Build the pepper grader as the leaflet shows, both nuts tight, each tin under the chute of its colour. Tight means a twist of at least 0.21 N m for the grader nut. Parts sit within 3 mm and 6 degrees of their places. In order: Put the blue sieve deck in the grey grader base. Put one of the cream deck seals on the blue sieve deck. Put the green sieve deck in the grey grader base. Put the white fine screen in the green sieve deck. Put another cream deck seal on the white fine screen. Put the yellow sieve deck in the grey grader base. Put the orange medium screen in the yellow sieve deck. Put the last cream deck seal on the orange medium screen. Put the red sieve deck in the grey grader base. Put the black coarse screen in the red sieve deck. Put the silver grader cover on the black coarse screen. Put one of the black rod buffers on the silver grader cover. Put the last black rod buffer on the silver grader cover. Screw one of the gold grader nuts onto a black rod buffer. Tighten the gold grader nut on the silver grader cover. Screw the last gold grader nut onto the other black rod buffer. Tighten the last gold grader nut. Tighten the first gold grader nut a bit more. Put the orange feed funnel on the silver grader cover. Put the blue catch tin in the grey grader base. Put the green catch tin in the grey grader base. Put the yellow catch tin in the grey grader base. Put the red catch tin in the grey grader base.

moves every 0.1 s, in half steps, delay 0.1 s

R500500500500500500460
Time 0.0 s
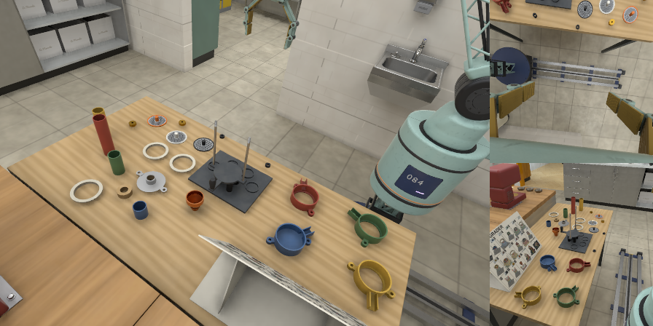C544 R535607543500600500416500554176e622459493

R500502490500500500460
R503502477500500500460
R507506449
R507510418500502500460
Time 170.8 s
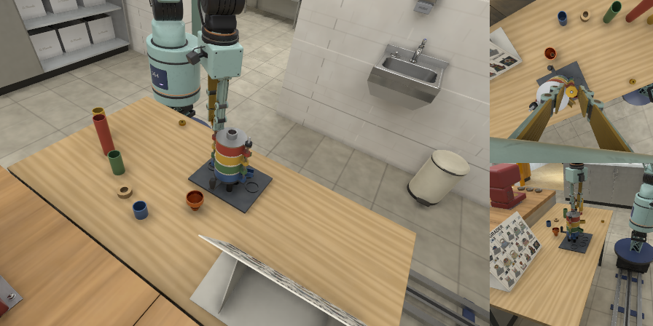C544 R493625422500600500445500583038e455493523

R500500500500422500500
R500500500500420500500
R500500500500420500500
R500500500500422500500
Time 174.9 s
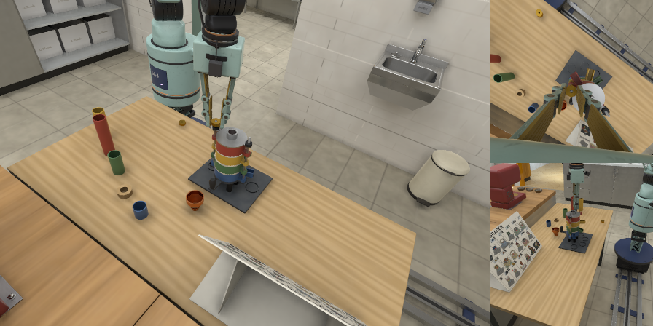C544 R493625422500600500597500477028e455493523

R500500500500580500500
R500500500500580500500
R500500500500580500500
R500500500500578500500
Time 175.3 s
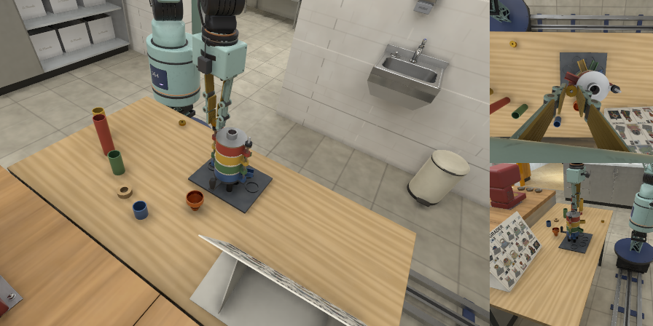C544 R493625422500600500567500426028e455493523

R500500500500580500500
R500500500500580500500
R500500500500578500500
R502500500500578500500
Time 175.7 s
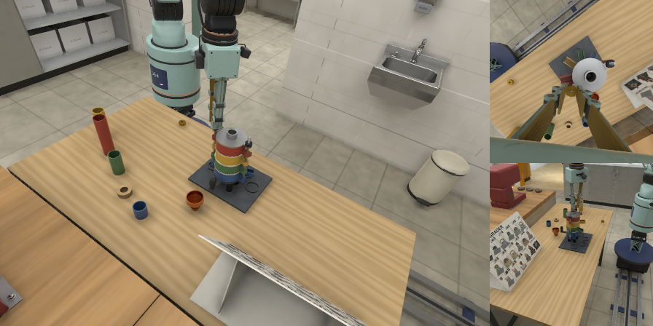C544 R493625422500600500513500401028e455493523

R501500498500580500500
R501500498500580500500
R500500498500580500500
R501500498500580500500
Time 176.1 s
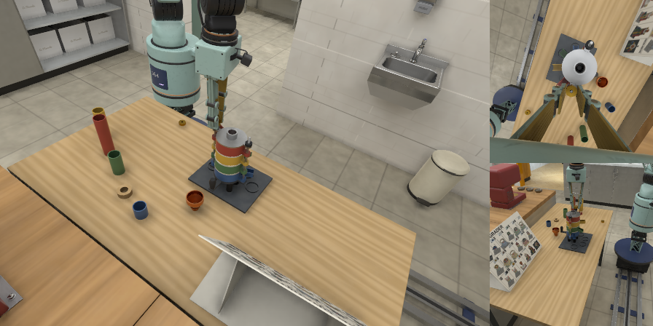C544 R493626423500600500455500411028e455493523

R501500498500580500500
R501500498500580500500
R500500498500580500500
R500500498500578500500
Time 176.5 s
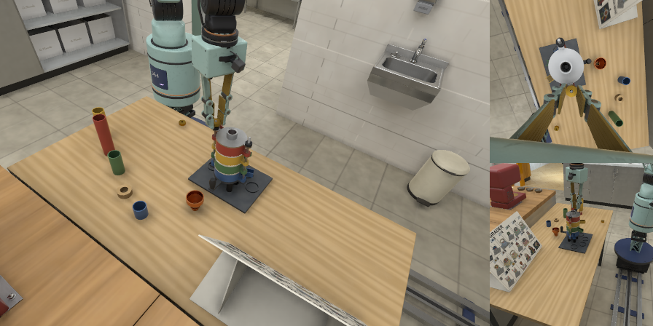C544 R493626423500600500412500453028e455493523

R500500498500578500500
R500500498500580500500
R499500496500580500500
R499500496500580500500
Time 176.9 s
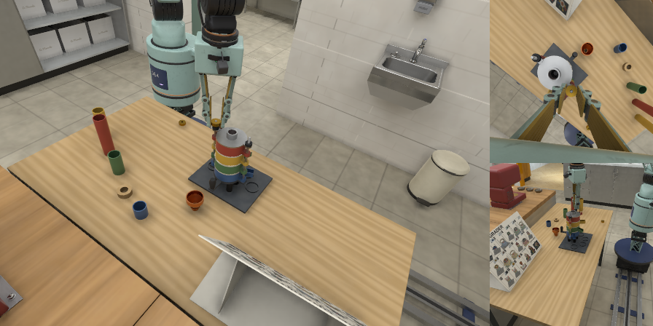C544 R493626423500600500401500511028e455493523

R499500496500580500500
R500500498500580500500
R500500498500578500500
R499500496500578500500
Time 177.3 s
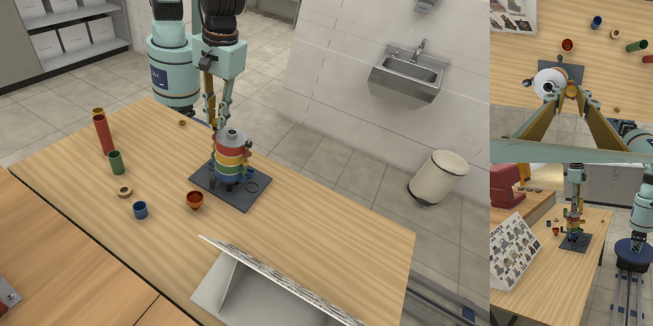C544 R493626423500600500425500566028e455493523

R497500497500580500500
R498500499500580500500
R498500499500580500500
R498500499500580500500
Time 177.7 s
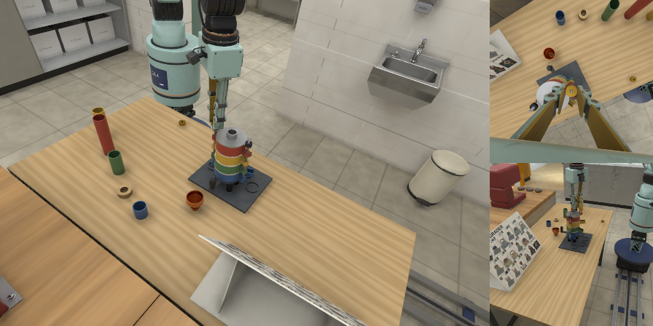C544 R493626422500600500475500597028e455493523

R498500499500578500500
R498500499500580500500
R498500499500580500500
R498500499500580500500
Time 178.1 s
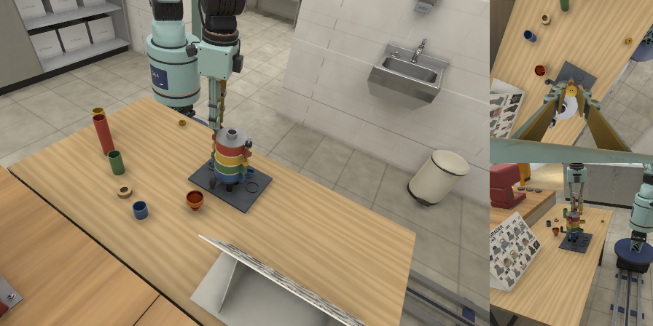C544 R493626422500600500535500594028e455493523

R498500499500578500500
R498500500500552500500
R498500500500520500500
hold
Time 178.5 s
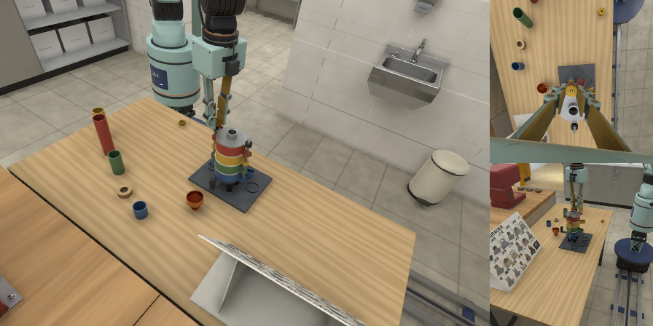C544 R493626422500600500573500569028e455493523

hold
R498500500500498500515
R498500500500492500509
R498500500500464500500
R498500500500432500500
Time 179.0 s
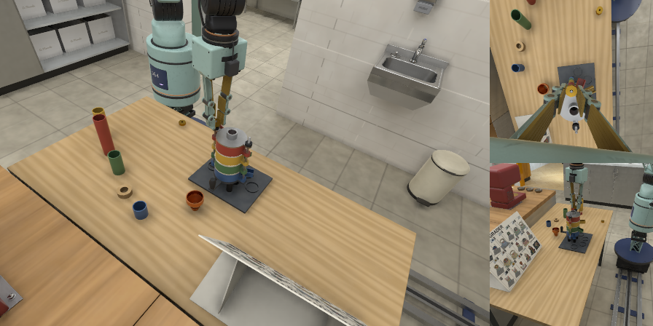C544 R493626422500600500570500572032e455493523

R500500500500420500500
R500500500500418500500
R500500500500420500500
R500500500500420500500
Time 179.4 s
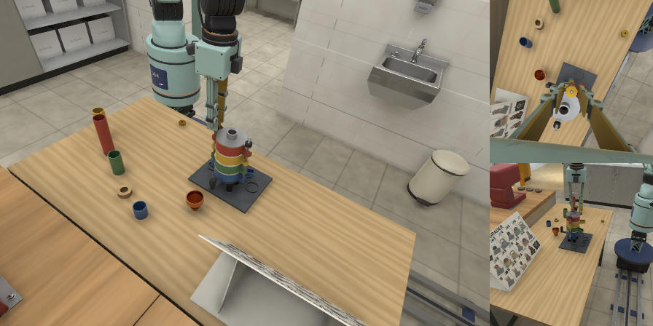C544 R493626422500600500517500599037e455493523

R500500498500420500500
R500500498500420500500
R500500500500422500500
R500500502500422500500
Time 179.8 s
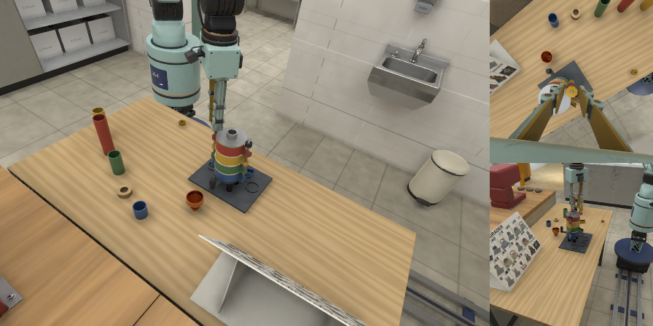C544 R493626422500600500458500591037e455493523

R500500500500420500500
R500500500500420500500
R500500500500420500500
R500500500500422500500
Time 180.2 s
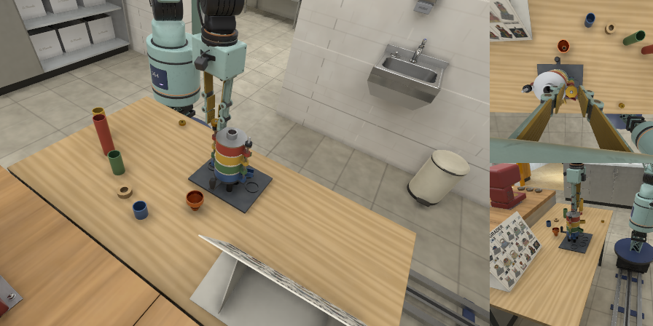C544 R493626422500600500414500551037e455493523

R500500500500422500500
R500500500500420500500
R500500500500420500500
R500500500500422500500
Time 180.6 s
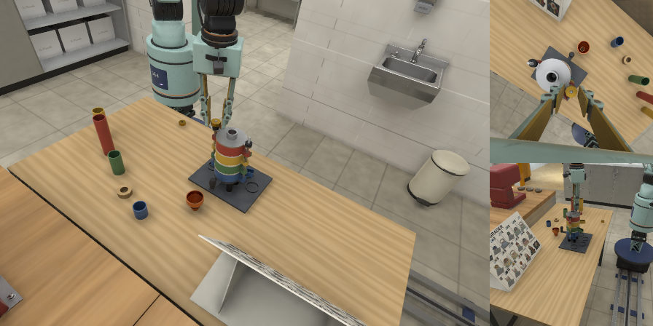C544 R493626422500600500400500493037e455493523

R500500500500422500500
R500500500500420500500
R500500500500420500500
R500500500500420500500
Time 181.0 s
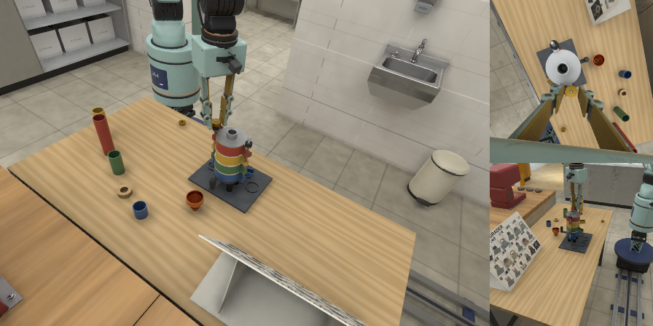C544 R493626422500600500422501438037e455493523

R500500500498422500500
R500502500498422500500
R500500500500420500500
R500500500500420500500
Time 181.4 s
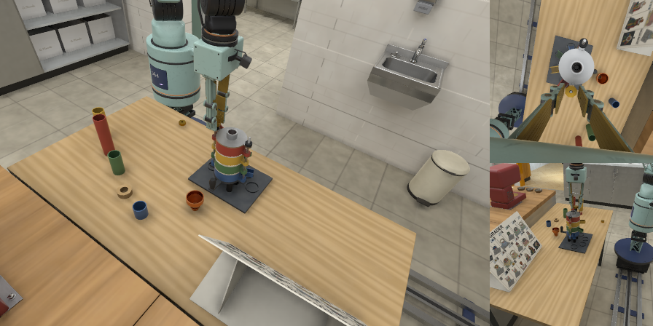C544 R493626422500600500471500404037e455493523

R500500500500420500500
R500500500500422500500
R500500500500422500500
R500500500500422500500
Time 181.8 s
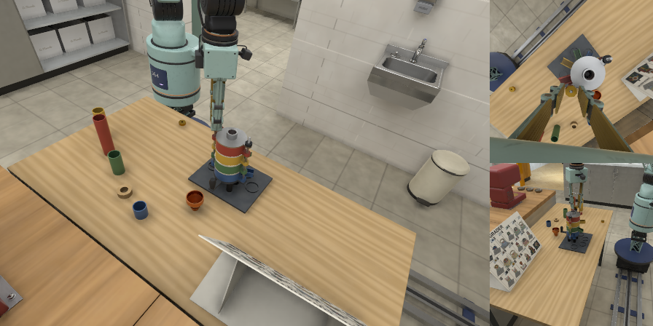C544 R493626422500600500530500405037e455493523

R500498500500420500500
R500500500500420500500
R500500500500422500500
R500500500500420500500
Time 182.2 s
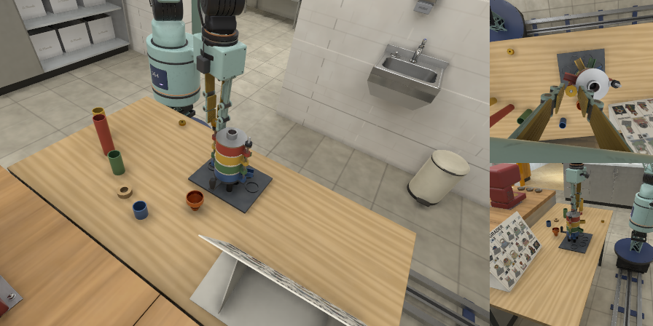C544 R493626422500600500579500439037e455493523

R500500500500420500500
R500500500500422500500
R500500500500446500500
R500500500500478500500
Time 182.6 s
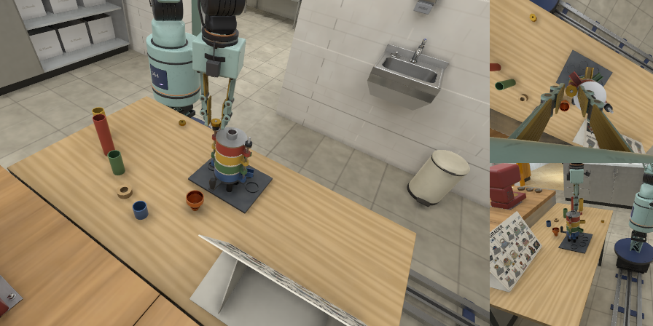C544 R493626422500600500600500492037e455493523

R500500500500496500500
hold
R500500500500500500480
hold
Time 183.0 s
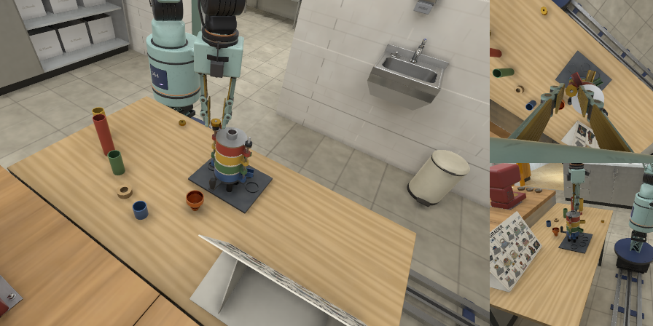C544 R493626422500600500600500497037e455493523

hold
hold
hold
hold
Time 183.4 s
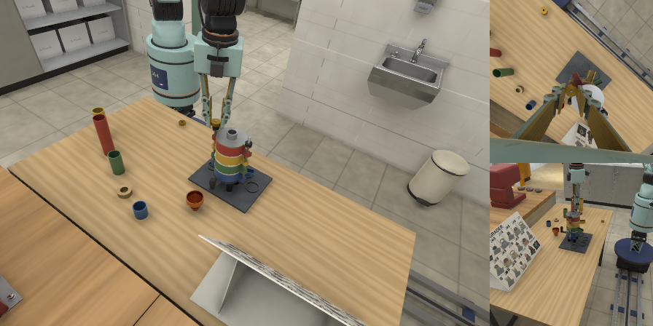C544 R493626422500600500600500498028e455493523

R500500500500502500500
R500500500500526500500
R500500500500556500500
R500500500500574500500
R500500500500580500500
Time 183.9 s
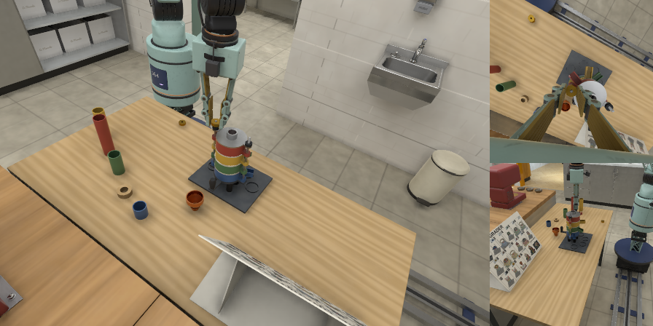C544 R493626422500600500593500463028e455493523

R500500500500580500500
R500500500500580500500
R500500500500580500500
R500500500500578500500
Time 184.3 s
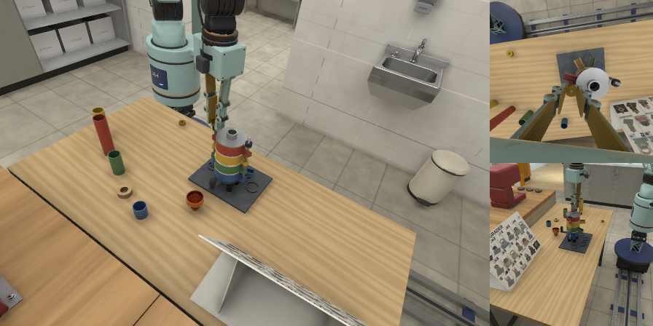C544 R493626422500600500555500416028e455493523

R500500500500578500500
R502500500500580500500
R502500500500580500500
R502500500500580500500
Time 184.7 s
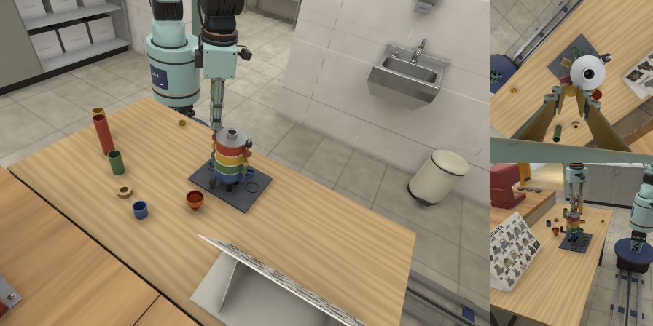C544 R493626422500600500498500400028e455493523

R501500498500580500500
R501500498500580500500
R501500498500578500500
R501500498500578500500
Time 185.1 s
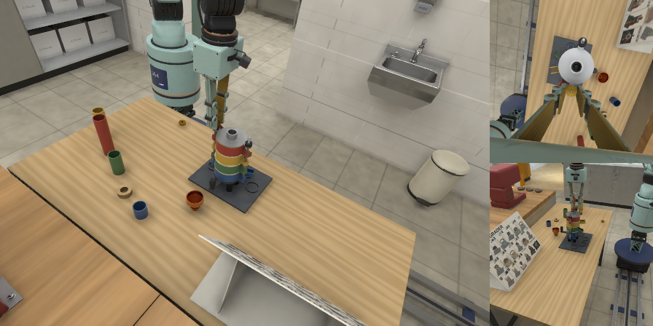C544 R493626423500600500442500419028e455493523

R501500498500580500500
R501500498500580500500
R501500498500580500500
R501500496500580500500
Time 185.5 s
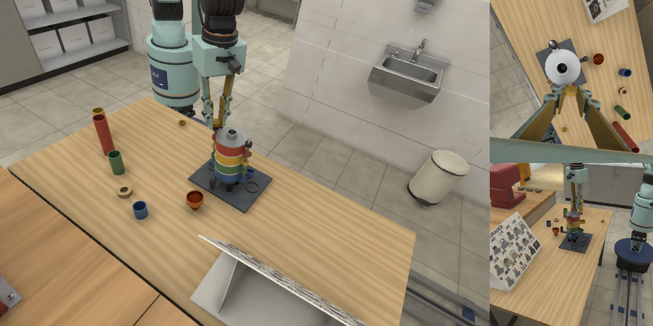C544 R493626423500600500406500467028e455493523

R499500496500578500500
R499500496500578500500
R499500496500580500500
R499500496500580500500
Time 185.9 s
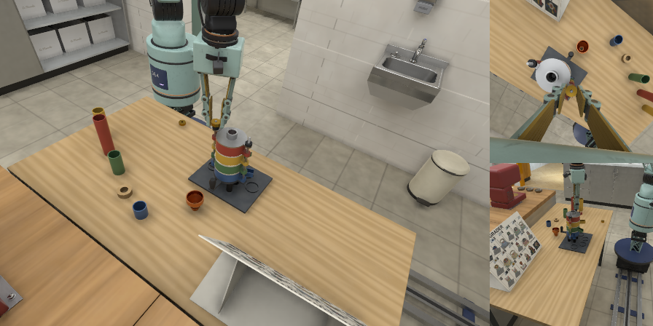C544 R493626423500600500403500526028e455493523

R499502496500580500500
R499502496500580500500
R499502496500580500500
R497502497500578500500
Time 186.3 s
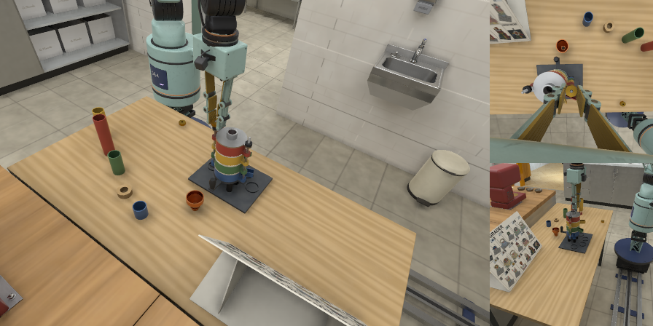C544 R493626423500600500435500576028e455493523

R497502497500578500500
R498502499500580500500
R498502499500580500500
R498502499500580500500
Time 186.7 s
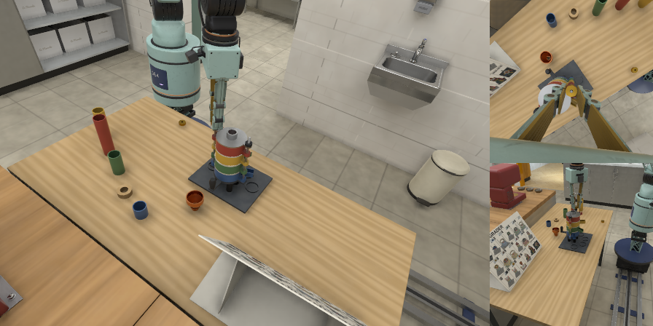C544 R493626422500600500490500600028e455493523

R498502499500580500500
R498502499500580500500
R498502499500578500500
R498502499500578500500
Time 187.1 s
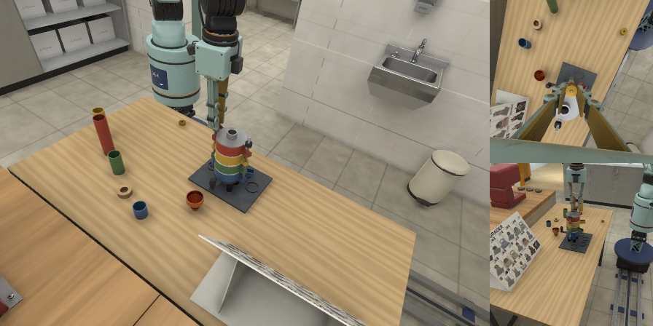C544 R493626422500600500548500588028e455493523

R498502499500568500500
R498502500500536500500
R498502500500510500500
hold
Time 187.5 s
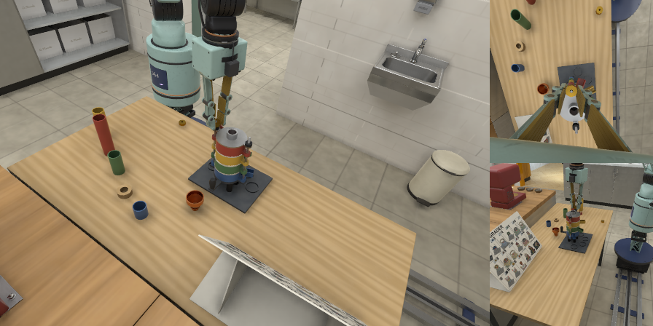C544 R493626422500600500573500568028e455493523

hold
R498502500500498500514
R498502500500492500509
R498500500500464500500
R500498500500434500500
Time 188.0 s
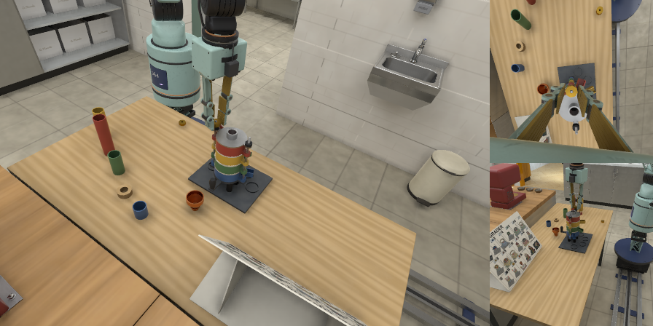C544 R493626422500600500569500572041e455493523

R500500500500420500500
R500500500500418500500
R500500500500420500500
R500500500500420500500
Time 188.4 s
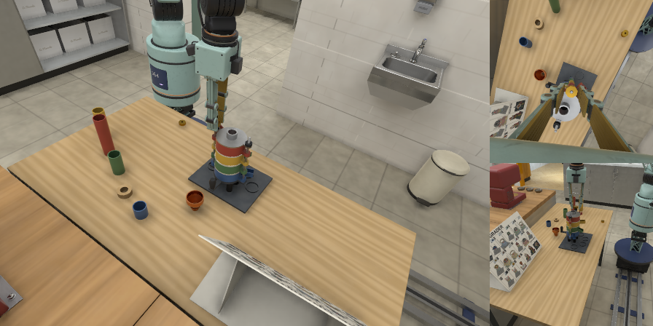C544 R493626422500600500517500598037e455493523

R500500498500420500500
R500500500500420500500
R500500500500422500500
R500500500500422500500
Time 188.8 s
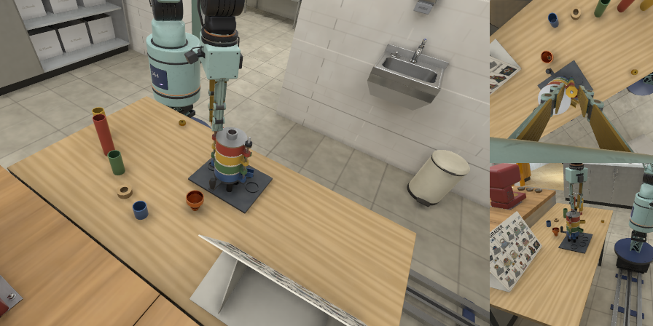C544 R493626422500600500458500591037e455493523

R500500500500420500500
R500500500500420500500
R500500500500422500500
R500500500500422500500
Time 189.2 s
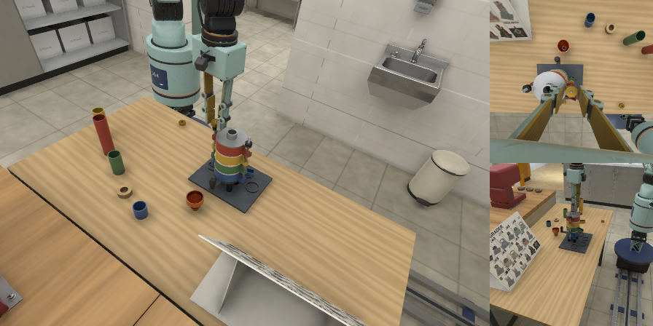C544 R493626422500600500414500551037e455493523

R500500500500420500500
R500500500500420500500
R500500500500422500500
R500500500500422500500
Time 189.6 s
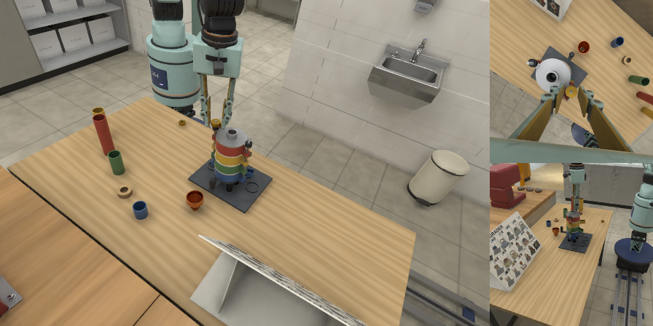C544 R493626422500600500400500493037e455493523

R500500500500420500500
R500500500500420500500
R500500500500420500500
R500500500500422500500
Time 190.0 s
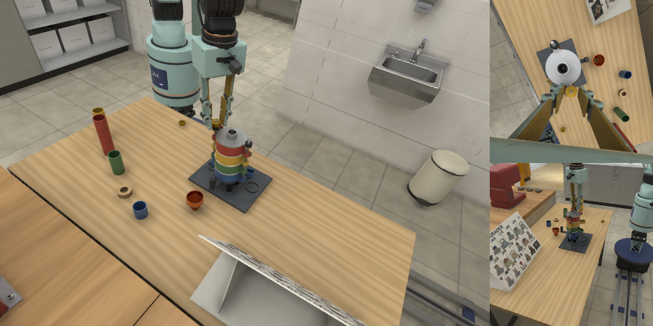C544 R493626422500600500422500438037e455493523

R500502500500422500500
R500500500500420500500
R500500500500420500500
R500500500500422500500
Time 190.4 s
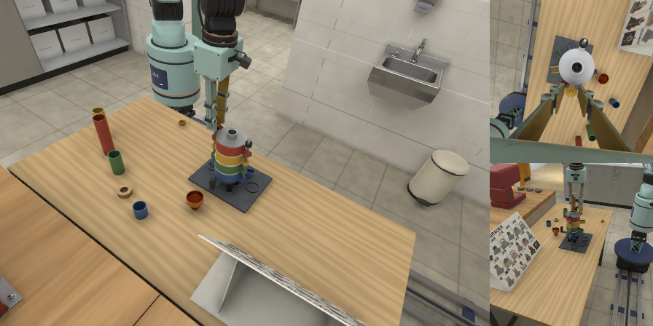C544 R493626422500600500471500404037e455493523

R500500500500422500500
R500500500500420500500
R500500500500420500500
R500500500500422500500
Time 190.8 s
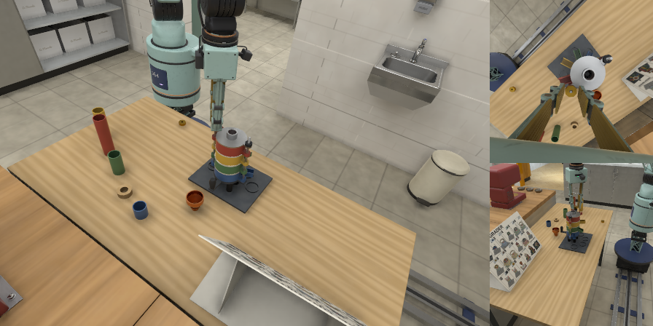C544 R493626422500600500531500405037e455493523

R500500500500422500500
R500500502500420498500
R500500500500420498500
R498500500500422500500
